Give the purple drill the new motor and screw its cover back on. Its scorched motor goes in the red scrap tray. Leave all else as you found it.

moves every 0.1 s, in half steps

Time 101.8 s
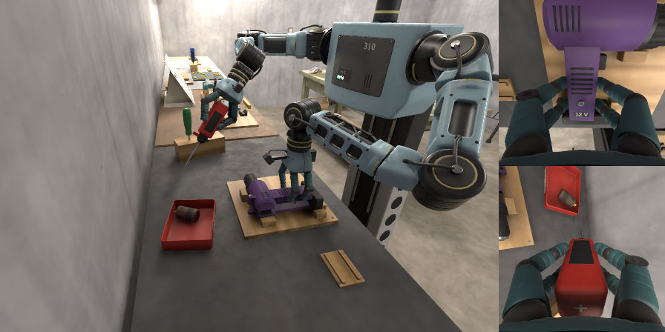C530 R468566434449576461420441489033t519475630i519524630m481524630r481473630e496521532 L527603396499600500475500597033t519525630i519475631m481475631r481525631e584561347

L502512502
L502510502
L503510504
L503508504
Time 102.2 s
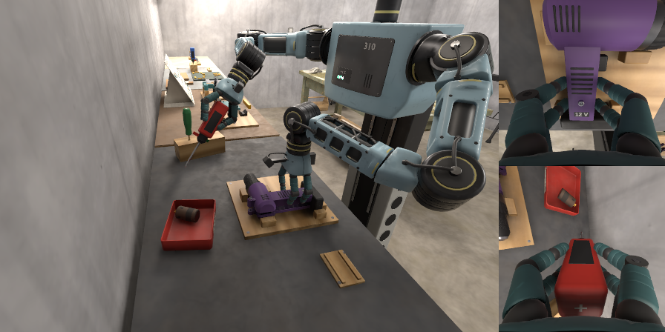C530 R468566434449576461420441489033t519475630i519524630m481524630r481473630e496521532 L526605397499600500475500597033t519525630i519475631m481475631r481525631e584562348

L502506502
hold
hold
hold
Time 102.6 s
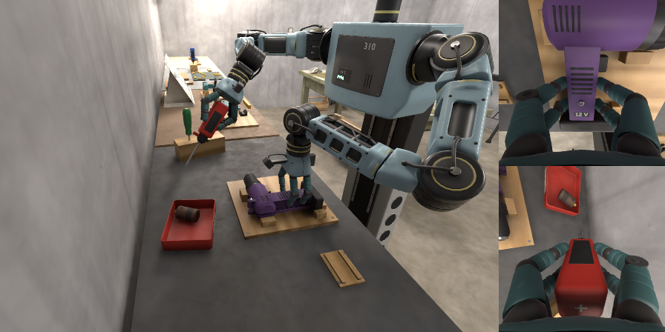C530 R468566434449576461420441489033t519475630i519524630m481524630r481473630e496521532 L526606397499600500475500597033t519525630i519475631m481475631r481525631e585562348

hold
hold
hold
L504512499
L504522499
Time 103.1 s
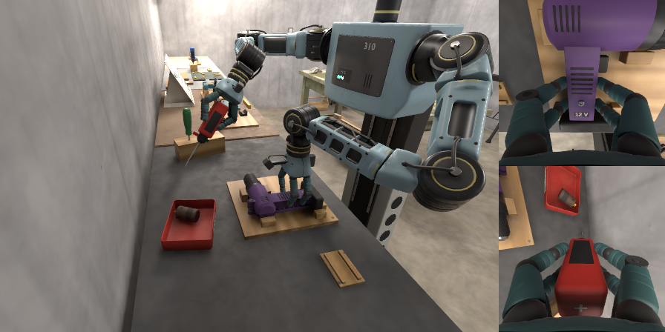C530 R468566434449576461420441489033t519475630i519524630m481524630r481473630e496521532 L527608396499600500475500597033t519525630i519475631m481475631r481525631e585563348

hold
L502504502
L502500502
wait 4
L502498500
hold
hold
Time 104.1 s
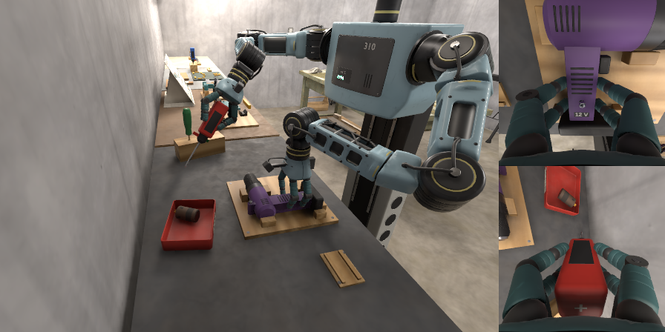C530 R468566434449576461420441489033t519475630i519524630m481524630r481473630e496521532 L527608396500600500475500597033t519525630i519475631m481475631r481525631e585563348

Lt500476491
L502500502500500500500t500485496i500526490m500527490r500474490
Lt500497500i500505499m500505499r500495499
Lt500502500i500498500m500498500r500502500
Lt500503500i500496500m500496500r500504500
Lt500504500i500496500m500496500r500504500
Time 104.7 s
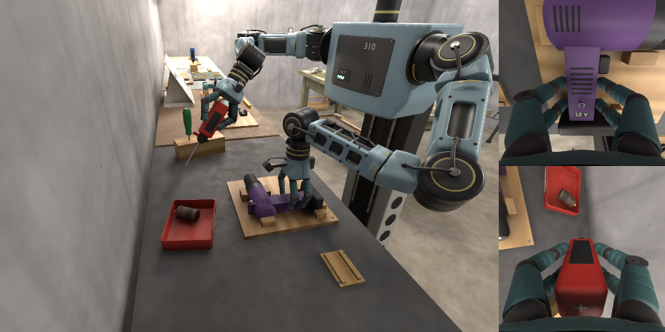C530 R468566434449576461420441489033t519475630i519524630m481524630r481473630e496521532 L527608397500600500475500597040t519528630i519472631m481472631r481528631e585563348

Lt500503500
Li500497500m500498500r500503500
Lt500502500m500498500
R517494493504500497500 L504488499r500502500
R552490471510500488500 L504466497500500502500m500498500
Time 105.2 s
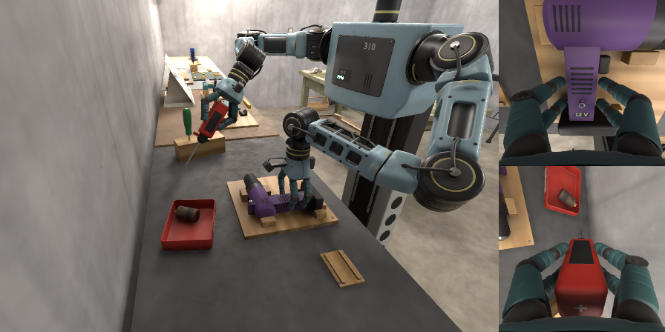C530 R469566433449577461420441489033t519475630i519524630m481524630r481473630e496521531 L527608397500600500475500597046t519531630i519469631m481469631r481531631e585563348

R584486449519500480500 L504448489501504506500i500499500
R604484433522498476500 L509446470504510513500t500501501
R610482430524498473500 L516452451508518521500
R612482430523498472500 L520456438509524527500
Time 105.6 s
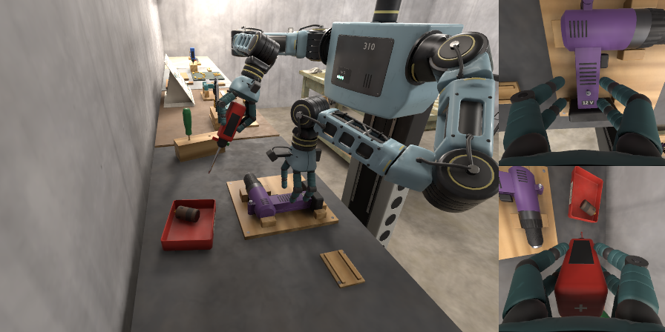C530 R485564423461587471413455482033t519475630i519524630m481524630r481473630e490518514 L527599392492600502481496598047t519532631i519468631m481468631r481531631e590559343

R610482432523500472500 L521460433509526531500
R610484434523500472500 L519462434510526533500
R608484434523498472500 L519462434510526533500
R608484434523498472500 L519462434509526531500
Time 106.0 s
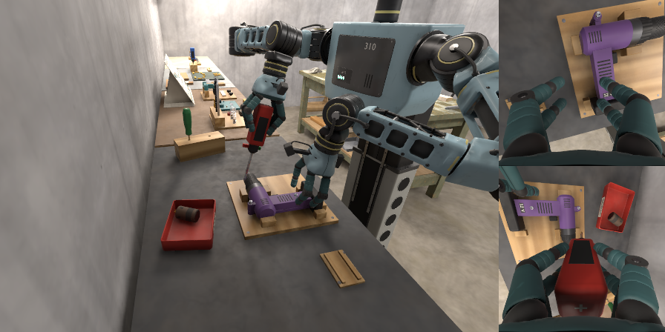C530 R505562411478596485406475476033t519475630i519524630m481524630r481473630e490516491 L530592380474596511499488599048t519532631i519468631m481468631r481532631e609548334

R606484435521498472500 L519462434509526531500
R607484437522498474500 L518464438509526531500
R596492445518498476500 L519466444512526532500
R568508462513500483500 L519470458512526532500
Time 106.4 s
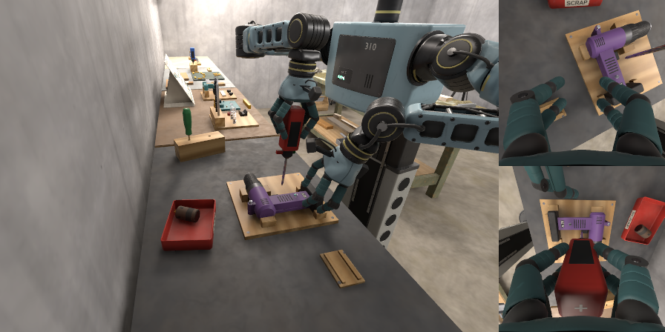C530 R524560399494600499404494473033t519475630i519524630m481524630r481473630e498515470 L533585369459588523518483597048t519532631i519468631m481468631r481532631e627528330

R539520479506500489500 L519476472510526533500
L521484492510526533500
L522494510510526533500
L525502528510524533500
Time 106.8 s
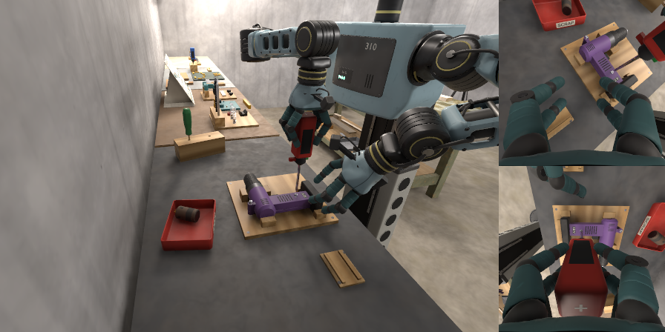C530 R529563396499600502404500473033t519475630i519524630m481524630r481473630e500517466 L537582366447577536537482591048t519532631i519468631m481468631r481532631e635509333

R503498504 L526506532509520529500
L518506523505512519500
hold
hold
